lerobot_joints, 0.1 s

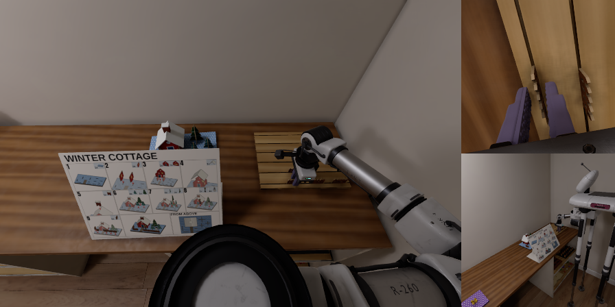R joints 91 87 -103 116 -99 80 -65, 599 -238 41, 0 0 -100, 100 1 0, 18. Torso joints 684. Base. Head 0 53. Camera 244 0 667, 61 0 -80, 0 -100 0
{"j1.pos": 91.4, "j2.pos": 86.7, "j3.pos": -103.3, "j4.pos": 115.9, "j5.pos": -98.9, "j6.pos": 79.6, "j7.pos": -65.0, "grip.pos": 16, "t1.pos": 683.7, "forward.pos": 0.0, "left.pos": 0.0, "turn_left.pos": 0.0, "pan.pos": -0.1, "tilt.pos": 52.7}

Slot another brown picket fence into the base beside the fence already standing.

{"j1.pos": 91.4, "j2.pos": 86.7, "j3.pos": -103.3, "j4.pos": 115.9, "j5.pos": -98.9, "j6.pos": 79.6, "j7.pos": -65.0, "grip.pos": 0, "t1.pos": 683.7, "forward.pos": 0.0, "left.pos": 0.1, "turn_left.pos": 0.0, "pan.pos": -0.1, "tilt.pos": 52.7}
